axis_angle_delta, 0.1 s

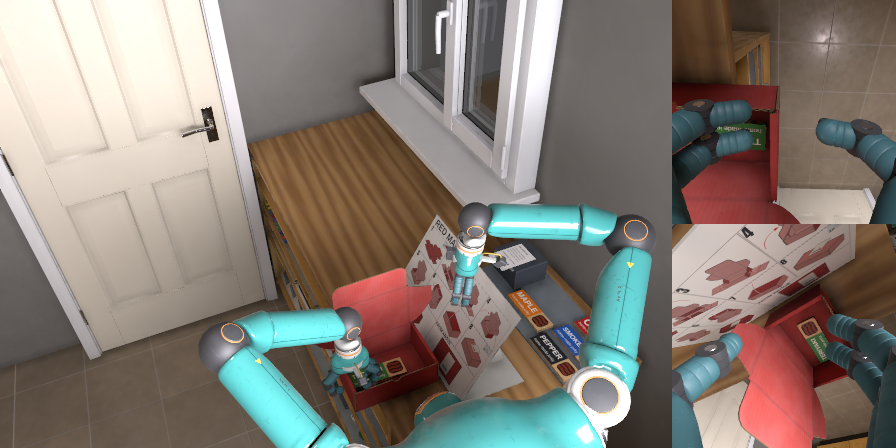R 435 -167 310, 15 2 -99, -87 48 -12, 63, tips 0 -41 146, 12 40 147, -12 40 147. L 384 130 130, 1 0 -100, -4 100 0, 42, tips 0 30 129, 12 -29 131, -12 -29 131. Base. Camera -496 340 1389, 75 -18 -64, -30 -95 -8

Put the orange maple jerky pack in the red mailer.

right position: -0.3 -5.7 2.2; rotation: 0.10 0.00 -0.99 11.3; gripper: 6.3; thumb: 0.0 0.0 0.0; index: 0.0 0.0 0.0; middle: 0.0 0.0 0.0
left position: 0.0 0.0 0.0; gripper: 4.2; thumb: 0.0 -0.1 0.0; index: 0.0 0.0 0.0; middle: 0.0 0.0 0.0
base: 0.0 0.0 0.0
